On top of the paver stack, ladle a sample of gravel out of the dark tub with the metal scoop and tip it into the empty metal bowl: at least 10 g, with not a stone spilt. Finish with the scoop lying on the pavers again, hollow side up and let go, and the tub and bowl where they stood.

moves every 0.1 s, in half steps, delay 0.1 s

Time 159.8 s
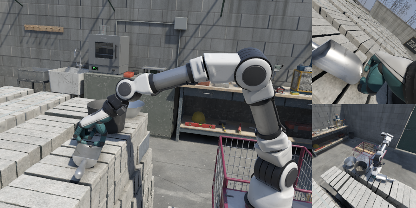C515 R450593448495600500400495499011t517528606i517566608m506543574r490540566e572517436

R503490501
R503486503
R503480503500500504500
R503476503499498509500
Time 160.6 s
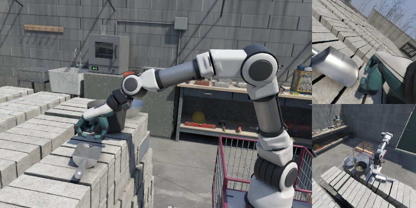C515 R451584448480598500402480497011t517528606i517566608m506543574r490540566e578513440

R504476500499498515500
R503484503499500509500
R503492501500500504500
R503494503
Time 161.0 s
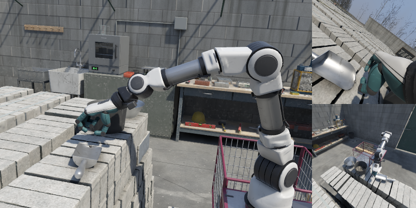C515 R450582448474597499403474496011t517528606i517566608m506543574r490540566e581511443

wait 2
Rt501500500i500501501
Rt515508503i499511506m500500505r500500502
Rt537525499i499534510m498515536r500500519
R503496501t545542488i504560500m497561550r497529549
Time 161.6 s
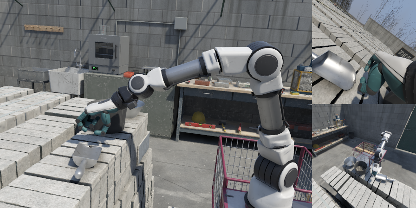C515 R450582448474597499403474496011t534536610i516579615m506543586r490539571e582511443

Rt533554474i507559488m498603523r493582544
Rt503554468i508537483m500589495r493600511
Rt492536475i506514490r496572485
Rt489517488i504504496
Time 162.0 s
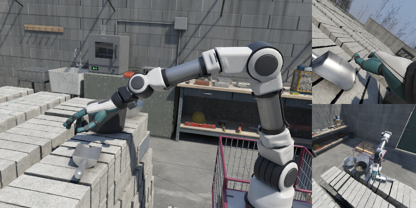C515 R450582448474597499403474496028t563599577i524637603m504646610r483635607e581511443

Rt495501501i498489510m500492505r500503497
Rt496485510i491459524m499451518r501477513
Rt489470514i492428524m501409497r504425511
Rt477458508i495428512m502413466r507407474
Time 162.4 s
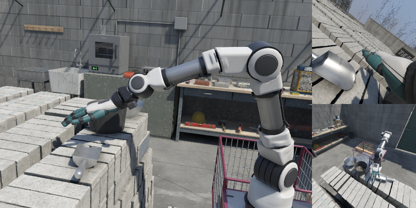C515 R450582448474597499403474496005t555595582i519613620m503616624r483625612e582511443

Rt469459497i500448499m502449455r506431450
Rt477470495i501477496m501485471r504474458
Rt488484495i500493498
Rt495495497i500497499m500499493r500500494
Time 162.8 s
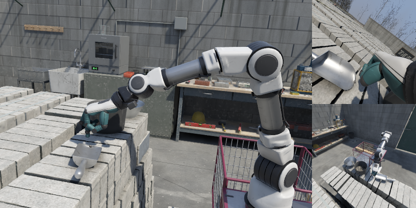C515 R450582448474597499403474496000t525546584i517550625m506544580r490540571e582511443

Rt498499497
R503498501t499499498i500499500
R504502500t499499498r500500499
R504508499t499500498
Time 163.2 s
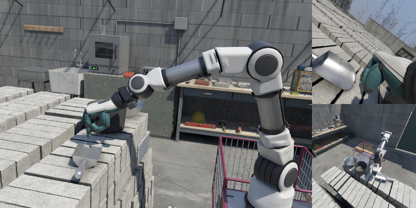C515 R451582448474597499403474496000t523544582i517548625m506543575r490540567e581511443

R504510499t498500499
R504508499
hold
hold
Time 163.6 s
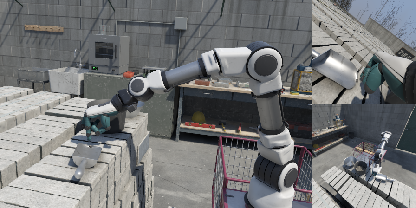C515 R451584447474597499403474496000t521544581i517548625m506543575r490540566e581511443

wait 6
R504498500
R504500499
R504502494
R506506493
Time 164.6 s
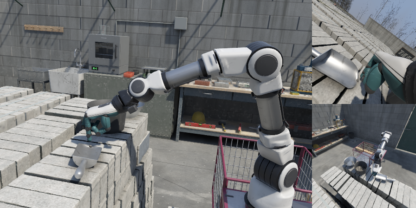C515 R451585447474597499403474496000t521544581i517548625m506543575r490540566e581511443

R508508493
R508506493
R505504496
R504504499
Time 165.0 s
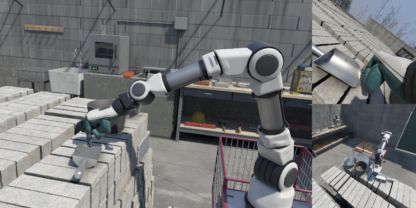C515 R452587445474597499403474496000t521544581i517548625m506543575r490540566e581511443

R503504501
R503502501
R503500503
R503500503
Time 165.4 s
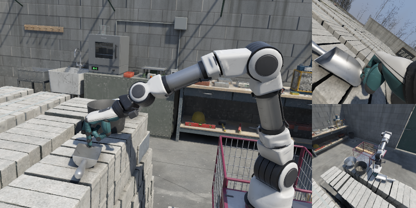C515 R452588445474597499403474496000t521544581i517548625m506543575r490540566e581511443

R503500503
hold
hold
hold
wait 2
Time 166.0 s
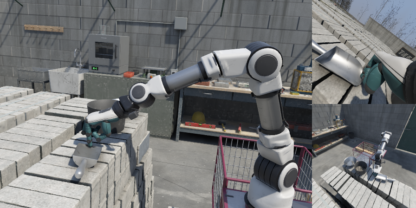C515 R452589445474597499403474496000t521544581i517548625m506543575r490540566e581511443

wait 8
R501498504
R502498506
R503498507
R503498507
R502498510
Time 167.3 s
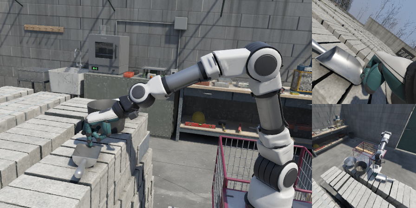C515 R452589446474597499403474496000t521544581i517548625m506543575r490540566e581511444

R502498510
R502496510
R503496507
hold
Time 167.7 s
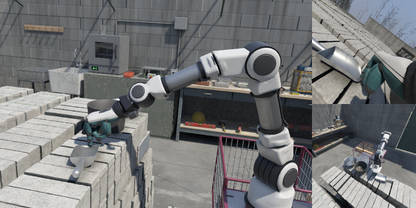C515 R452589447474597499403474496000t521544581i517548625m506543575r490540566e580511445

hold
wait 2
Ri500499500
hold
hold
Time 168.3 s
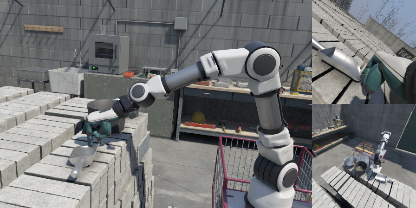C515 R452589447474597499403474496000t521544581i517547624m506543575r490540566e580511445

R503494503
R503490503i500501500
R501484504
R501480504
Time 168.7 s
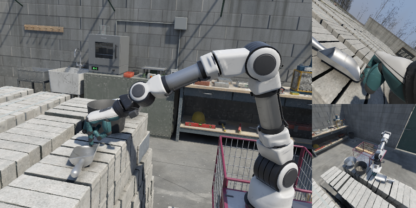C515 R452588448474597499403474496000t521544581i518546624m506543575r490540566e581511445

R502476506i500502501
R504476505i500502501
R503482503
R503488503
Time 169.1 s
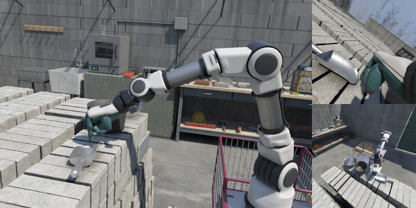C515 R452584448474597499403474496000t521544581i518547624m506543575r490540566e582511444

hold
R503494501
hold
hold
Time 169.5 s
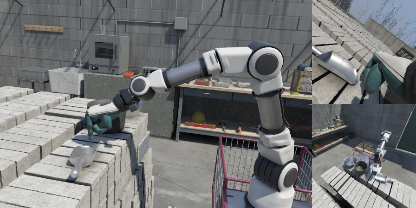C515 R452584448474597499403474496000t521544581i518547624m506543575r490540566e582511444

hold
hold
hold
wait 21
R503488503
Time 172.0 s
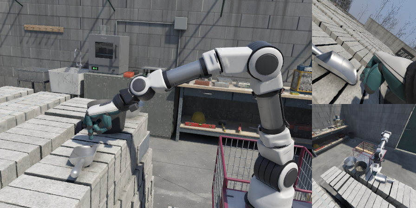C515 R452584448474597499403474496000t521544581i518547624m506543575r490540566e582511444

R505476502
R511452500
R515428501
R520414501
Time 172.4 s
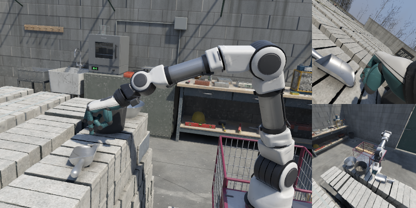C515 R453573448474597499403474496000t521544581i518547624m506543575r490540566e586510443

R521408505
R531410518506502500500
R541412534510506498500
R550416547514508497500
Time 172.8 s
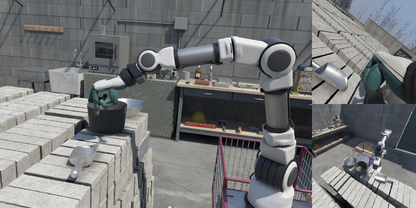C515 R459558451475597503403475497000t521544581i518547624m506543575r490540566e594507445

R556420556518508497500
R561420562520510497500
R561422562520510497500
R555426560518510495500
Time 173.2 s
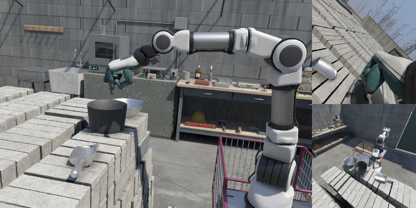C515 R471540465478596519403477500000t521544581i518547624m506543575r490540566e604505453

R551434553516508496500
R539450539512506498500
R525470525508504499500
R511486511
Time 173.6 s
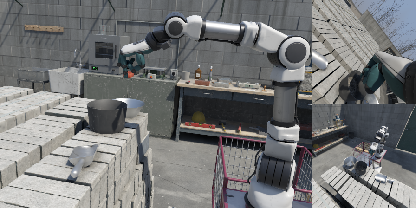C515 R478532472480595526402479503000t521544581i518547624m506543575r490540566e610504460

hold
hold
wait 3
R504498500
hold
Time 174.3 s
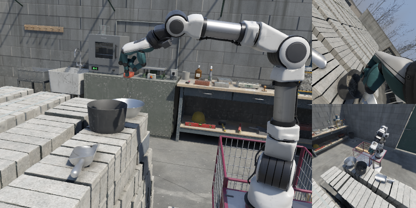C515 R478532472480594527402479503000t521544581i518547624m506543575r490540566e610504460

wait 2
Rt500501502i499504501
Rt499498517i498518504m500501511r500499504
Rt497481538i500536504m499510531r499501524
Rt495458540i503549500m498538546r498527550
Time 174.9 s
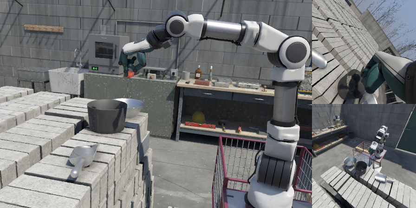C515 R478532472480594527402479503000t520541599i516563628m506544588r490538574e610504460

Rt495448524m498559537r498555550
Rt497463507i504527495m499544519r498563528
Rt499482499m500525502r500536506
Rt500493498m500511499r500518498
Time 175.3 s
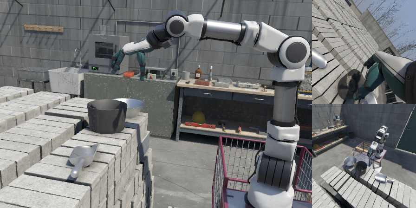C515 R478532472480594527402479503096t515490624i521601626m504600625r488600623e610504460

Rt500497499r500508498
hold
hold
Ri500504499
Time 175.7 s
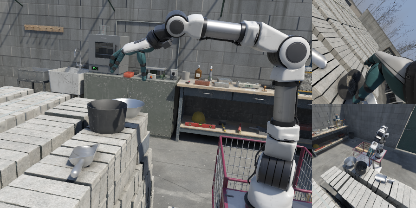C515 R478532472480594527402479503096t515488623i521602625m504606625r488607621e610504460

hold
hold
hold
hold
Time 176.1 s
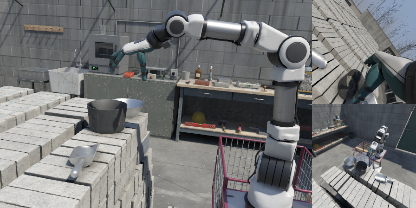C515 R478532472480594527402479503096t515488623i521606624m504606625r488607621e610504460

hold
hold
hold
hold
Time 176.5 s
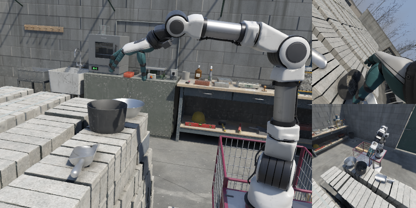C515 R478532472480594527402479503096t515488623i521606624m504606625r488607621e610504460

hold
hold
hold
hold
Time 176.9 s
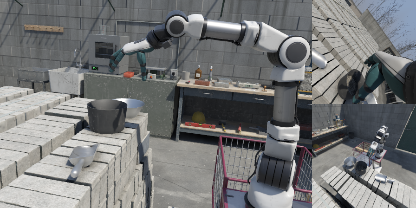C515 R478532472480594527402479503096t515488623i521606624m504606625r488607621e610504460

done
